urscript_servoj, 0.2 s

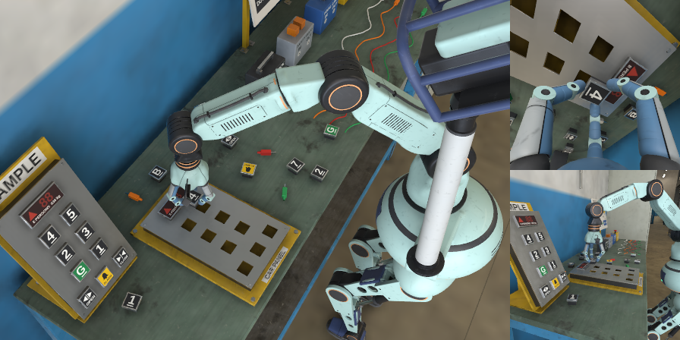R joints -37 38 70 -6 65 39, 472 365 87, 0 -1 -100, 100 1 0, 38, tips 0 -25 146, 24 14 146, -24 14 147. Torso joints 268. Base. Camera -20 957 1263, 27 -51 -81, -87 -50 2
servoj([-0.6544, 0.6698, 1.2247, -0.1000, 1.1401, 0.6856])
rq_move(187)
set_thumb([0.000, -0.025, 0.146])
set_index([0.024, 0.014, 0.146])
set_middle([-0.024, 0.014, 0.147])
set_torso([0.268])
set_base([0.000, 0.000, 0.0000])

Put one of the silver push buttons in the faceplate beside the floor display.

servoj([-0.7178, 0.7141, 1.1607, -0.1034, 1.1604, 0.7583])
rq_move(214)
set_thumb([0.000, -0.016, 0.143])
set_index([0.009, 0.008, 0.140])
set_middle([-0.008, 0.007, 0.141])
